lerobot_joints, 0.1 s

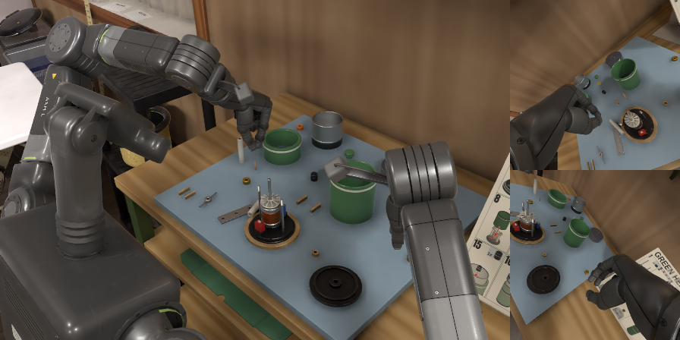R joints 112 68 -56 112 -81 93 -160, 448 -280 185, 0 1 -100, 88 47 0, 14, tips 15 32 124, 24 61 126, 6 61 125, -10 40 66, -21 39 59. L joints 148 28 -94 109 97 -88 80, 448 48 207, 0 0 -100, -100 0 0, 0, tips 15 -40 124, 17 -51 125, 7 -43 72, -10 -40 64, -21 -39 58. Torso joints 149. Base. Camera -84 -587 745, 52 62 -59, 74 -67 -6
{"right_j1.pos": 112.4, "right_j2.pos": 67.8, "right_j3.pos": -56.2, "right_j4.pos": 111.9, "right_j5.pos": -81.2, "right_j6.pos": 92.7, "right_j7.pos": -160.1, "right_grip.pos": 15, "right_thumb_x.pos": 15.5, "right_thumb_y.pos": 31.8, "right_thumb_z.pos": 124.1, "right_index_x.pos": 23.9, "right_index_y.pos": 61.3, "right_index_z.pos": 125.9, "right_middle_x.pos": 6.3, "right_middle_y.pos": 61.3, "right_middle_z.pos": 125.2, "right_ring_x.pos": -10.0, "right_ring_y.pos": 40.3, "right_ring_z.pos": 66.2, "right_little_x.pos": -21.4, "right_little_y.pos": 39.1, "right_little_z.pos": 59.5, "left_j1.pos": 148.0, "left_j2.pos": 28.2, "left_j3.pos": -93.7, "left_j4.pos": 108.9, "left_j5.pos": 97.3, "left_j6.pos": -87.8, "left_j7.pos": 80.5, "left_grip.pos": 0, "left_thumb_x.pos": 15.0, "left_thumb_y.pos": -40.5, "left_thumb_z.pos": 124.1, "left_index_x.pos": 17.0, "left_index_y.pos": -51.0, "left_index_z.pos": 125.3, "left_middle_x.pos": 6.6, "left_middle_y.pos": -43.3, "left_middle_z.pos": 71.9, "left_ring_x.pos": -9.9, "left_ring_y.pos": -40.1, "left_ring_z.pos": 64.2, "left_little_x.pos": -21.4, "left_little_y.pos": -39.1, "left_little_z.pos": 58.1, "t1.pos": 149.2, "forward.pos": 0.0, "left.pos": 0.0, "turn_left.pos": 0.0}

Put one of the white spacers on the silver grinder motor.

{"right_j1.pos": 112.4, "right_j2.pos": 67.7, "right_j3.pos": -56.2, "right_j4.pos": 111.9, "right_j5.pos": -81.3, "right_j6.pos": 92.8, "right_j7.pos": -160.1, "right_grip.pos": 15, "right_thumb_x.pos": 15.3, "right_thumb_y.pos": 31.3, "right_thumb_z.pos": 124.1, "right_index_x.pos": 23.9, "right_index_y.pos": 61.3, "right_index_z.pos": 125.9, "right_middle_x.pos": 6.3, "right_middle_y.pos": 61.2, "right_middle_z.pos": 125.2, "right_ring_x.pos": -10.2, "right_ring_y.pos": 40.0, "right_ring_z.pos": 66.5, "right_little_x.pos": -21.1, "right_little_y.pos": 39.0, "right_little_z.pos": 59.8, "left_j1.pos": 144.4, "left_j2.pos": 31.9, "left_j3.pos": -92.9, "left_j4.pos": 111.8, "left_j5.pos": 95.0, "left_j6.pos": -83.4, "left_j7.pos": 73.3, "left_grip.pos": 6, "left_thumb_x.pos": 15.0, "left_thumb_y.pos": -29.4, "left_thumb_z.pos": 124.1, "left_index_x.pos": 15.4, "left_index_y.pos": -64.1, "left_index_z.pos": 125.3, "left_middle_x.pos": 6.6, "left_middle_y.pos": -43.2, "left_middle_z.pos": 73.0, "left_ring_x.pos": -9.9, "left_ring_y.pos": -40.2, "left_ring_z.pos": 64.9, "left_little_x.pos": -21.3, "left_little_y.pos": -39.1, "left_little_z.pos": 58.8, "t1.pos": 149.2, "forward.pos": 0.2, "left.pos": -0.1, "turn_left.pos": 0.0}
